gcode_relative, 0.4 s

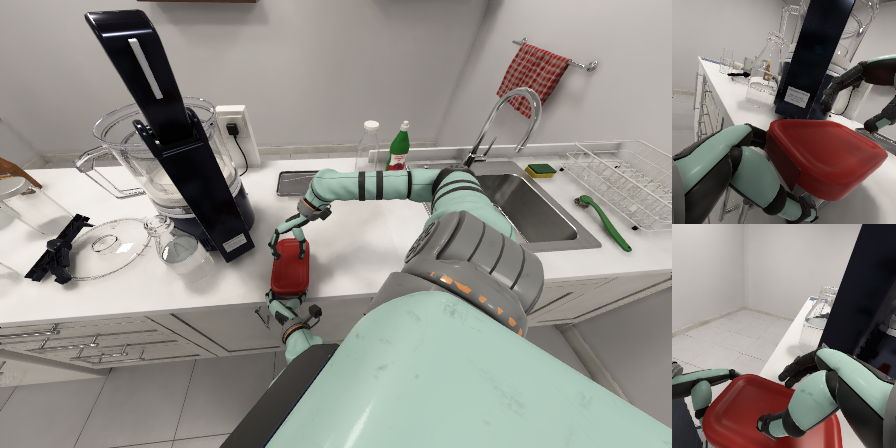R 346 -237 105, -37 44 -82, 76 65 0, 46, tips 13 10 105, 17 68 105, 3 69 105. L 313 -194 20, 45 -78 -44, -87 -50 0, 67, tips 13 1 105, 17 -79 106, 3 -78 105. Camera 53 -63 601, 41 -51 -75, -77 -64 2

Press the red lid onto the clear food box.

T1 G91 G1 X18.7 Y-19.6 Z30.8 A0.0 B0.0 C0.0 S80.5
T1 M100 (thumb) 0.2 -19.4 -0.9
T1 M100 (index) 0.1 19.8 -0.9
T1 M100 (middle) 0.3 19.8 0.0
T2 G91 G1 X0.0 Y0.0 Z0.0 A0.0 B0.0 C0.0 S69.3
T2 M100 (thumb) -1.8 11.0 -0.6
T2 M100 (index) 0.1 -10.3 -0.9
T2 M100 (middle) 0.0 -2.8 0.0
